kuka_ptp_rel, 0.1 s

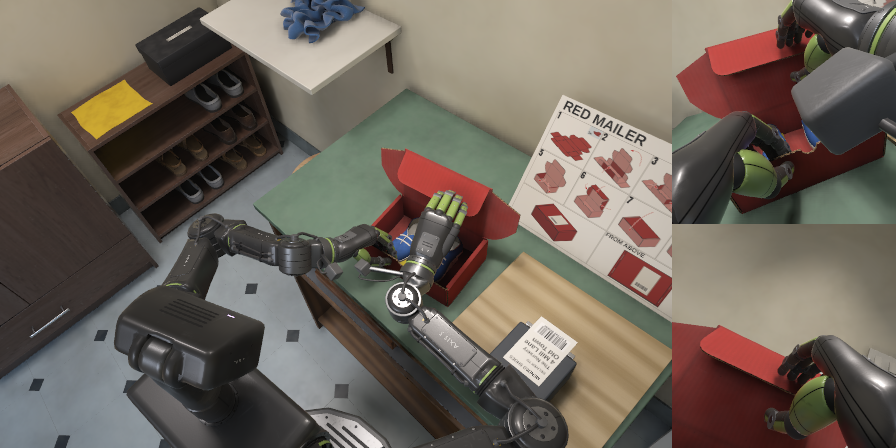R joints 77 33 -82 117 -18 -70 95, 578 -26 171, 86 26 -44, 46 -1 89, 43, tips 15 18 125, 21 76 126, 4 77 125, -12 79 122, -28 79 109. L joints 63 40 -62 132 28 -76 86, 467 38 63, 30 -45 -84, -94 1 -34, 0, tips 16 -46 121, 21 -58 125, 5 -56 124, -13 -55 121, -27 -56 110. Torso joints 237. Base. Camera 38 -400 1025, 36 49 -79, 65 -74 -17

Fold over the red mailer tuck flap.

R: GRIP(41.7)
R: SET_ring({ring_x -1.0, ring_y -0.8, ring_z -0.1})
L: SET_index({index_x 0.7, index_y 1.0, index_z -1.0})
